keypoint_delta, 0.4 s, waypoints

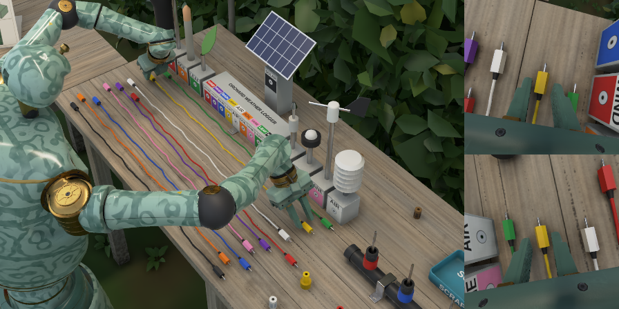R 137 1408 1166, 37 87 -32, -80 13 -58, 27. L -305 1409 1787, -27 89 38, 81 0 58, 27. Base. Camera 2279, -2 71 71, 100 3 0

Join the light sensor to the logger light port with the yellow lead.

R506514495500499501500499501 L496514505501500500501500501
